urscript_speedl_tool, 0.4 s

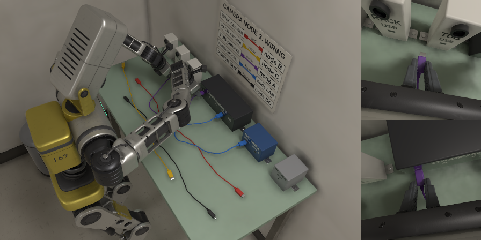R 81 1165 1100, 39 89 23, 51 0 -86, 15. L -23 1168 1222, 50 81 29, 51 0 -86, 15. Base. Camera 1222, 0 78 63, 100 -1 0

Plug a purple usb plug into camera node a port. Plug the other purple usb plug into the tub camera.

speedl(in_tool([-0.005, 0.001, -0.003, -0.01, 0.00, -0.01]), a=5) # right
rq_move(186) # right
speedl(in_tool([0.000, 0.000, 0.000, 0.00, 0.00, 0.00]), a=5) # left
rq_move(255) # left
set_base([0.001, 0.000, -0.001])
